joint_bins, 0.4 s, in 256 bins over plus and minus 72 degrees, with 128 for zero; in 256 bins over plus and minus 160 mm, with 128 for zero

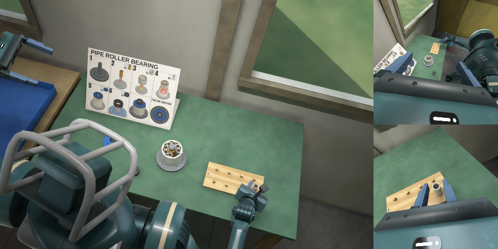R joints -28 33 27 120 -153 47 17, 408 -485 93, 79 -23 -56, -28 -96 -1, 34. L joints 81 67 -26 95 -41 92 -31, 370 264 563, 15 -91 -40, -99 -13 -8, 110. Torso joints 473. Base. Camera -162 -266 1262, 55 9 -83, 26 -96 7

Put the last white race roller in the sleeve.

128 127 127 126 127 127 127 81 128 128 128 128 128 128 128 255 128 128 128 128
